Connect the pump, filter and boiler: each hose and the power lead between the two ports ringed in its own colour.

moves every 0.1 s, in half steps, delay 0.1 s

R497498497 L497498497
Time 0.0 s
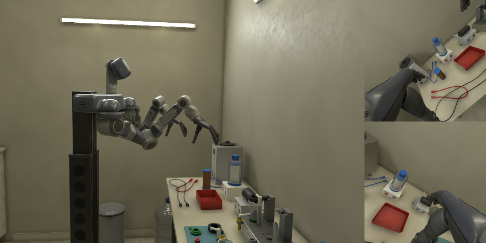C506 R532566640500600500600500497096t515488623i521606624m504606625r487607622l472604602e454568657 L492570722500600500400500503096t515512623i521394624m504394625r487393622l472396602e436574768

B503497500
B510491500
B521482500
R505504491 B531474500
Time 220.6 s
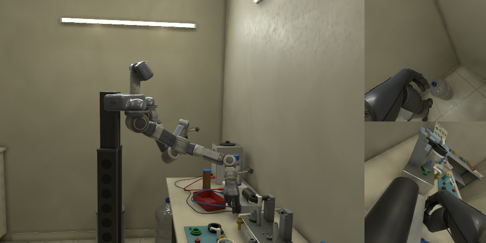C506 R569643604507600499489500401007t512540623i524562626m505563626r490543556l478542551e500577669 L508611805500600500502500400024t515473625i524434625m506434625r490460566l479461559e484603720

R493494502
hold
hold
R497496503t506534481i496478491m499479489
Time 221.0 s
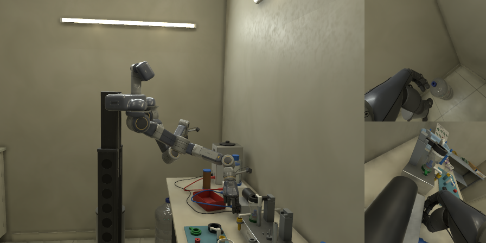C506 R568643604508600499491500400007t514540623i524562626m506562626r490543556l478542551e499577672 L508611806500600500502500400024t515473625i524434625m506434625r490460566l479461559e484603720

R500498503t502513495i499492498m500492497
Rt500499500i500501500m500501500
Rt500498500i499502500m500502500
Rt500497500i499503500m500503500
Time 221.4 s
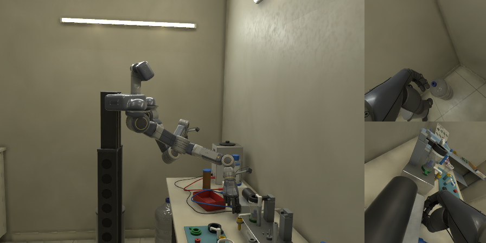C506 R568643604509600499491500400010t514539623i525563626m506563627r490543556l478542551e499577671 L508611806500600500502500400024t515473625i524434625m506434625r490460566l479461559e484603720

R497494500t500497500i499504500m500503500
R490478497t500491500i499505499m500505499r500499502l500499504
R478458492t501492501i500502499r500498506l500499503
R467436480500500503500i500499499m500500499r500499504l501498506
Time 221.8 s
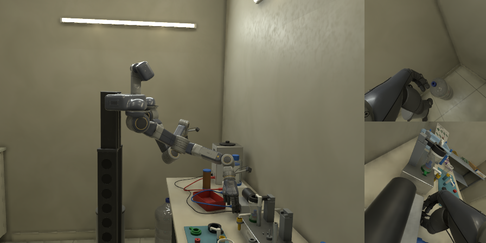C506 R568641604509600500491500400018t514534623i524568626m506567626r490542556l478541552e499576672 L508611806500600500502500400024t515473625i524434625m506434625r490460566l479461559e484603720

R455420469499502504500t501497501i500497500m500497500r500499503l501499503e502470523
R437416478r500500502l500500503e493466536
R419422493500502503500l500500502e480468548
R414434508r500500502
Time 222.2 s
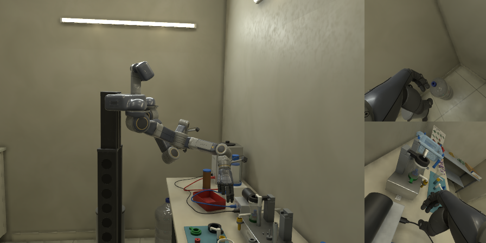C506 R558625599507600499491500400024t515528624i524566626m506567626r490541562l478540557e497570679 L508611806500600500502500400024t515473625i524434625m506434625r490460566l479461559e484603720

R420448513500500503500r500500502
R434460509r500500502l501500501
R451468502500498503500r500500502l501500501e485484521
R466476497
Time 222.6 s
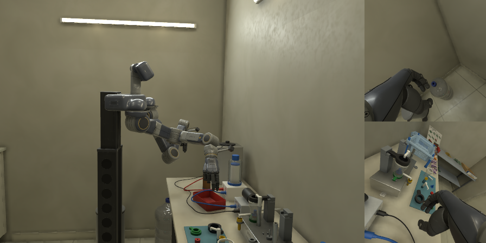C506 R540612601506600499491500400024t515528624i524566626m506566626r490541564l478540559e489566690 L508611806500600500502500400024t515473625i524434625m506434625r490460566l479461559e484603720

R477486496
R487494497502500501500r500499501
hold
hold
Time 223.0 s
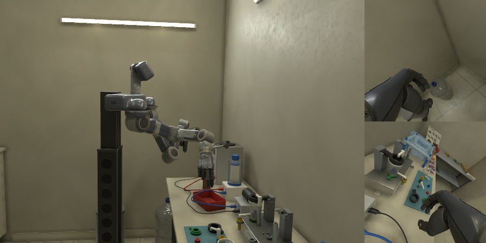C506 R536610600505600500491501400024t515528624i524566626m506566626r490540566l479539559e489564690 L508611806500600500502500400024t515473625i524434625m506434625r490460566l479461559e484603720

hold
hold
hold
hold
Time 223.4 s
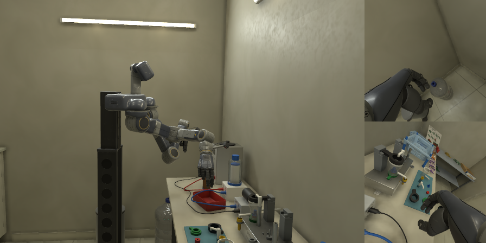C506 R536610600505600500491501400024t515528624i524566626m506566626r490540566l479539559e489564690 L508611806500600500502500400024t515473625i524434625m506434625r490460566l479461559e484603720

hold
hold
hold
